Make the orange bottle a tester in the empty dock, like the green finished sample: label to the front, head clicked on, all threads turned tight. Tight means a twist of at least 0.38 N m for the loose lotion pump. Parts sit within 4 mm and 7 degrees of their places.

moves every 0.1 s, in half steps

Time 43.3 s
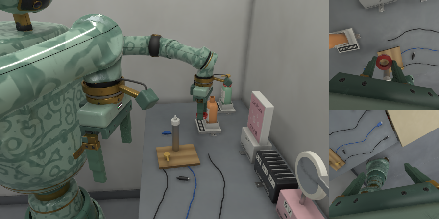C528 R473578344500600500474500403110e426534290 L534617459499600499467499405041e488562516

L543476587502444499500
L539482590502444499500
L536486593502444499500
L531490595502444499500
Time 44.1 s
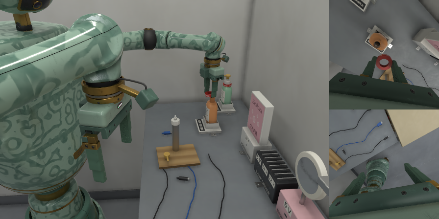C528 R473578344500600500474500403110e426534290 L547613496500600500545500411041e481558527

L493510530500480500500
L490508514500488500500
L492504507
L495502504500498500500
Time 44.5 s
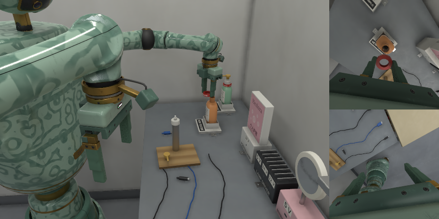C528 R473578344500600500474500403110e426534290 L545615501500600500554500416041e479558529

hold
hold
hold
L501500502503500497500
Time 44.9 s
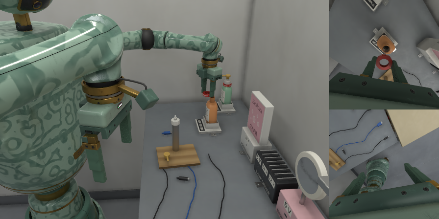C528 R473578344500600500474500403110e426534290 L545615501500600500555500416041e478558529

L506504504507500489500
L507508508510500486500
L507506508510500484500
L507506508511500482500
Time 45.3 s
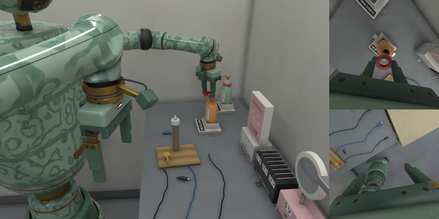C528 R473578344500600500474500403110e426534290 L547617502510599507555500416041e477559531

L509508508511500482500
L511508507513500481500
L511506507513500481500
L508506506513500481500
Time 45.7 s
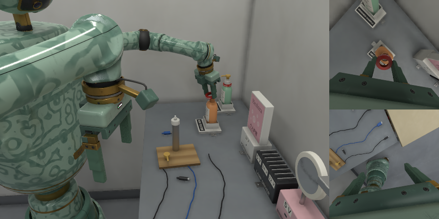C528 R473578344500600500474500403110e426534290 L549619504524596516555500417041e475560533

L508504506508500487500e494494506
L508502506
L509500508501502497500
L508500506
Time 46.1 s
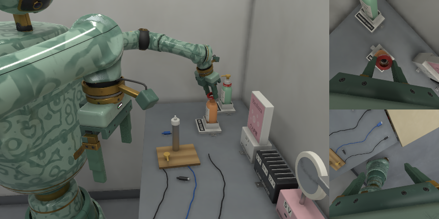C528 R473578344500600500474500403110e426534290 L551620505529594519555500416041e474559533

L506502504494500508500
L503504503488498521500
L501506502483500526500
L498506501483500524500
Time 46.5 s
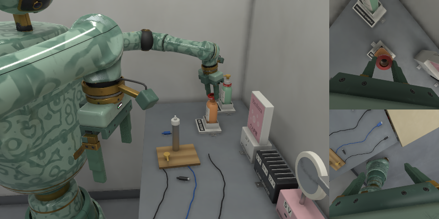C528 R473578344500600500474500403110e426534290 L552621506514599509555500416041e477560530

L497508499486500521500
L497508499489500518500
L497510499490500514500
L497510499494500508500
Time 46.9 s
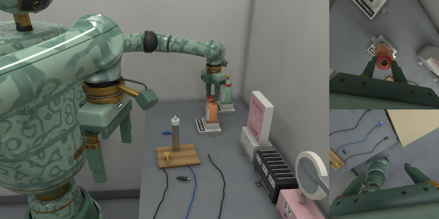C528 R473578344500600500474500403110e426534290 L552623505502600502555500416041e481561526

L498510501497500505500
L498510501
L500510500
L500510500
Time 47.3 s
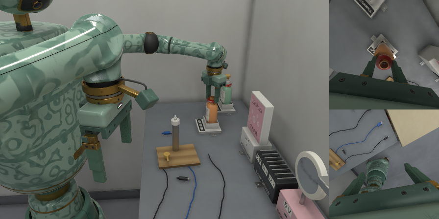C528 R473578344500600500474500403110e426534290 L552625505500600500555500416041e482562525

L498508501
L498504501
hold
hold
L500502500500500500516
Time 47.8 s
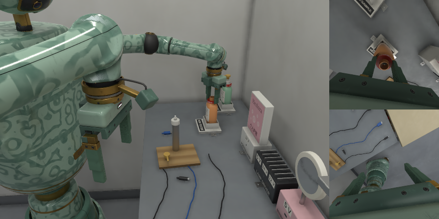C528 R473578344500600500474500403110e426534290 L552626505500600500555500416041e482562525

hold
hold
L498498501
L498490501
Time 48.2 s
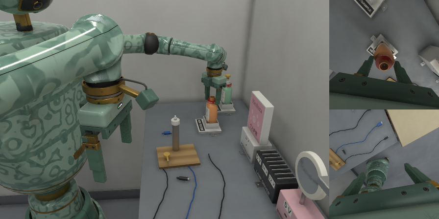C528 R473578344500600500474500403110e426534290 L552627505500600500555500416057e482562525

L500472500
L497454497500494500500
L485440486500476500500
L471438469500458500500
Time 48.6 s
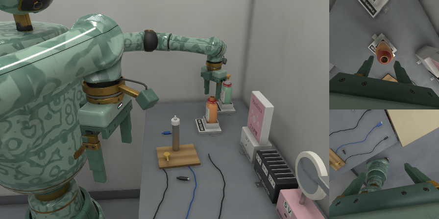C528 R473578344500600500474500403110e426534290 L550618504500600500561500421057e481559526

L454454450500442500500
L443470434500432500500
L438482430499428503500
L435488428499426503500
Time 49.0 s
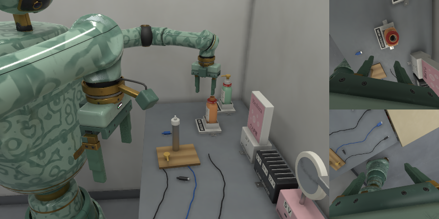C528 R473578344500600500474500403110e426534290 L539610492501600501591500458057e478555531

L433492427498426501500e494480506
L433496427498426501500
L433498427499426503500
L434502427499426503500
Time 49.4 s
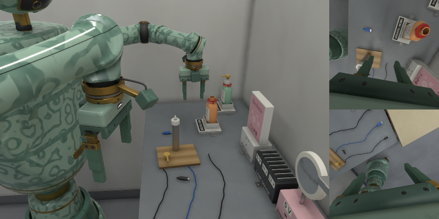C528 R473578344500600500474500403110e426534290 L525609476501600500599499512057e477551531

L434506427499426503500
L435510428500430500500
L444514438500440500500
L458516453498452501500
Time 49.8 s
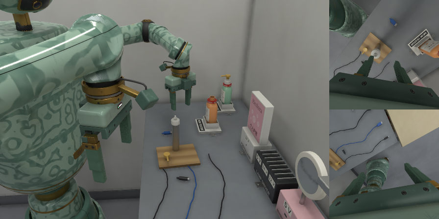C528 R473578344500600500474500403110e426534290 L513611463501600501583499555057e481549527

L472520471499468503500
L484518484499482503500
L494514494498490501500
L497506499
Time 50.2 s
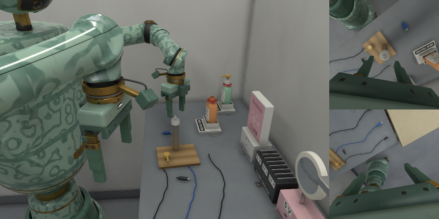C528 R473578344500600500474500403110e426534290 L508615457500600500569500573057e483550525

hold
L500500500500500500500
hold
hold
hold
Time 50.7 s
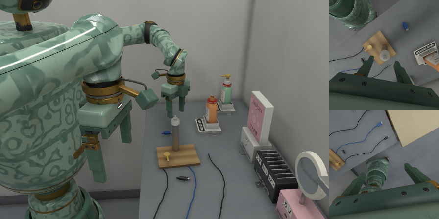C528 R473578344500600500474500403110e426534290 L508615457500600500568500573057e483550525

L497516503
L496532506
L496540506
L499538503
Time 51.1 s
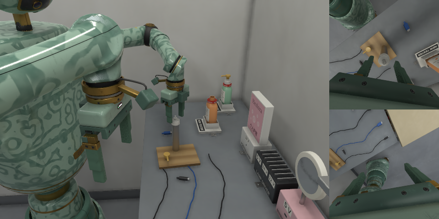C528 R473578344500600500474500403110e426534290 L507622458500600500568500573057e482553525

L498528501
L497516499
L498508501
hold
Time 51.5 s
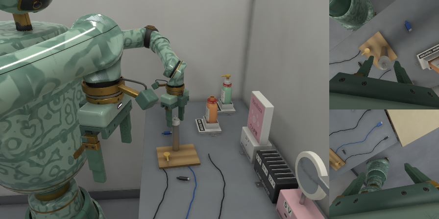C528 R473578344500600500474500403110e426534290 L507626458500600500568500573057e483555525

L500500500
L499500498500500500465
hold
hold
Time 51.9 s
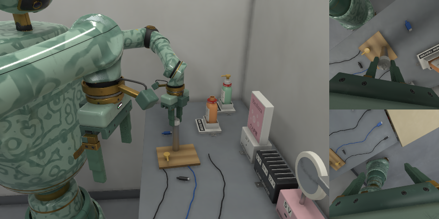C528 R473578344500600500474500403110e426534290 L507626458500600500568500573032e483556525

hold
hold
hold
L498486501500498500500
L498470501500494500500
